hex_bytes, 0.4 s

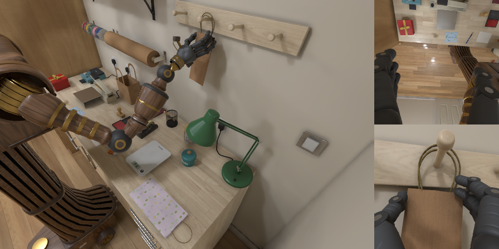R 76 254 849, 68 -48 55, 57 -12 -81, 79, tips 0 -59 144, 23 39 146, 0 38 146, -23 53 146. L -899 115 1234, 0 100 0, 71 0 -70, 126, tips 0 76 145, 23 -74 147, 0 -74 147, -23 -74 147. Camera 879, 1 67 74, 100 -2 0

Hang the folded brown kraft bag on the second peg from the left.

7F07FB7F48008008007CC8008008008008008008008008008008008007FF800800800800800000800800800800800800800800800800800800
